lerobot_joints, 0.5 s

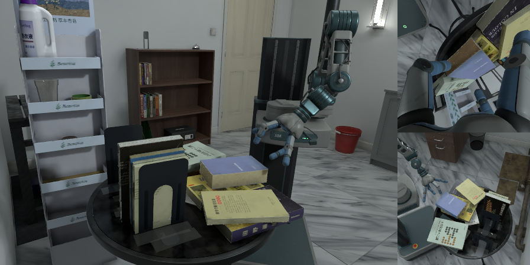R joints -104 106 23 143 41 -3 55, 311 -68 134, 22 -66 -72, 39 -62 68, 81, tips 0 -50 158, 124 0 138, 0 50 158, -124 0 138. Torso joints 535. Camera 1321 -129 508, -93 -18 -31, -20 98 3
{"j1.pos": -104.0, "j2.pos": 105.9, "j3.pos": 22.7, "j4.pos": 142.7, "j5.pos": 40.8, "j6.pos": -2.7, "j7.pos": 55.1, "grip.pos": 51, "thumb_x.pos": 0.0, "thumb_y.pos": -50.0, "thumb_z.pos": 157.5, "index_x.pos": 124.2, "index_y.pos": 0.0, "index_z.pos": 137.9, "middle_x.pos": 0.0, "middle_y.pos": 50.3, "middle_z.pos": 157.7, "ring_x.pos": -124.3, "ring_y.pos": 0.0, "ring_z.pos": 137.8, "t1.pos": 535.1}

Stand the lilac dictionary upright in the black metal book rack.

{"j1.pos": -103.3, "j2.pos": 104.9, "j3.pos": 25.1, "j4.pos": 143.7, "j5.pos": 41.6, "j6.pos": -6.3, "j7.pos": 58.7, "grip.pos": 51, "thumb_x.pos": 0.0, "thumb_y.pos": -50.2, "thumb_z.pos": 157.6, "index_x.pos": 123.9, "index_y.pos": 0.0, "index_z.pos": 137.3, "middle_x.pos": 0.0, "middle_y.pos": 50.6, "middle_z.pos": 157.7, "ring_x.pos": -124.1, "ring_y.pos": 0.0, "ring_z.pos": 137.1, "t1.pos": 535.1}
